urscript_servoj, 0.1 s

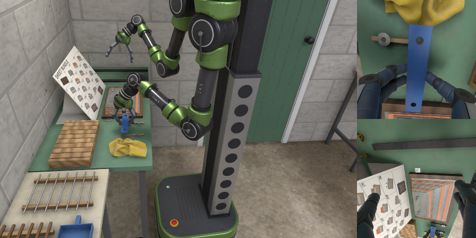R joints 61 14 113 52 -97 146, 411 -544 990, 25 22 -94, -97 3 -25, 126, tips 0 -75 145, 12 74 147, -12 74 146. L joints -49 -2 112 -28 -81 -137, 388 -55 844, 0 0 -100, 100 -6 0, 26, tips 0 22 144, 12 -22 146, -12 -22 146. Torso joints 622. Base. Camera 336 1022 1583, -16 -81 -56, -99 16 5
servoj([1.0614, 0.2414, 1.9759, 0.9091, -1.7006, 2.5410]) # right
rq_move(0) # right
set_thumb([0.000, -0.075, 0.145]) # right
set_index([0.012, 0.074, 0.147]) # right
set_middle([-0.012, 0.074, 0.146]) # right
servoj([-0.8537, -0.0352, 1.9520, -0.4858, -1.4060, -2.3891]) # left
rq_move(202) # left
set_thumb([0.000, 0.022, 0.144]) # left
set_index([0.012, -0.022, 0.146]) # left
set_middle([-0.012, -0.022, 0.146]) # left
set_torso([0.622])
set_base([0.000, 0.000, 0.0000])

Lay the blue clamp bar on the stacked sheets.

servoj([1.0615, 0.2421, 1.9732, 0.9090, -1.6999, 2.5400]) # right
set_index([0.012, 0.075, 0.146]) # right
servoj([-0.8928, 0.0817, 1.9163, -0.4996, -1.4964, -2.3965]) # left
rq_move(231) # left
set_thumb([0.000, 0.005, 0.138]) # left
set_index([0.012, -0.007, 0.141]) # left
set_middle([-0.012, -0.007, 0.141]) # left
set_base([0.000, 0.000, 0.0002])
